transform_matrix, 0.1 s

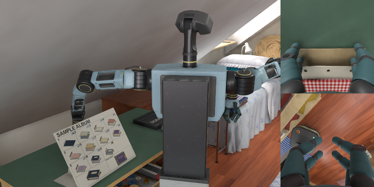R 469 -212 142, 0 0 -100, 42 -91 0, 20, tips 19 -18 131, 19 18 131, -19 18 131, -19 -18 131. L 206 662 19, -6 3 -100, 43 90 0, 112, tips 19 66 131, 19 -66 131, -19 -66 131, -19 66 131. Base. Camera -1348 -120 850, 93 23 -29, 24 -97 -3
right matrix: 0.908 0.419 0.002 0.469 0.419 -0.908 0.001 -0.212 0.002 0.000 -1.000 0.142; gripper: 0.020; thumb: 0.019 -0.018 0.131; index: 0.019 0.018 0.131; middle: -0.019 0.018 0.131; ring: -0.019 -0.018 0.131
left matrix: -0.902 0.428 -0.065 0.206 0.426 0.904 0.033 0.662 0.073 0.002 -0.997 0.019; gripper: 0.112; thumb: 0.019 0.066 0.131; index: 0.019 -0.066 0.131; middle: -0.019 -0.066 0.131; ring: -0.019 0.066 0.131
base: 0.000 0.000 0.000

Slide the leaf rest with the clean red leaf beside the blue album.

right matrix: 0.908 0.419 0.000 0.469 0.419 -0.908 0.001 -0.211 0.000 -0.001 -1.000 0.143; thumb: 0.019 -0.018 0.130
left matrix: -0.901 0.428 -0.067 0.206 0.427 0.904 0.033 0.662 0.075 0.001 -0.997 0.018; thumb: 0.019 0.065 0.131; middle: -0.019 -0.064 0.132; ring: -0.019 0.064 0.132
base: 0.002 -0.001 0.000
